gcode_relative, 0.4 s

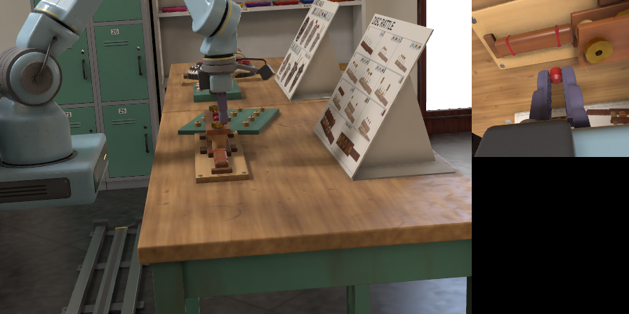R 450 -101 103, 1 0 -100, 0 100 0, 12. Base. Camera 386 -1626 405, 5 97 -25, 100 -7 -6

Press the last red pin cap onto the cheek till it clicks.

G91 G1 X-5.7 Y102.9 Z19.6 A0.0 B0.0 C0.0 S0.0
